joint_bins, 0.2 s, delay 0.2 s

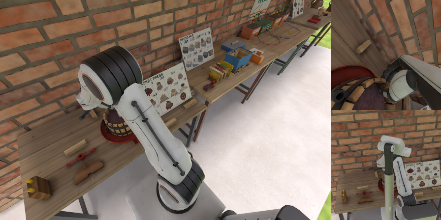R joints -12 29 108 -87 36 61, 694 5 162, -1 -47 -88, 100 -3 0, 20, tips 21 46 177, 34 87 178, 9 87 178, -14 59 83, -31 58 75. Torso joints 581. Base. Camera 2 110 862, 50 -39 -77, -62 -79 0

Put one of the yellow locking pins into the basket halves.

127 123 128 136 130 118 54 128 125 128 127 131 128 128 131 128 128 128 129 127 129 129 128 128 128 128
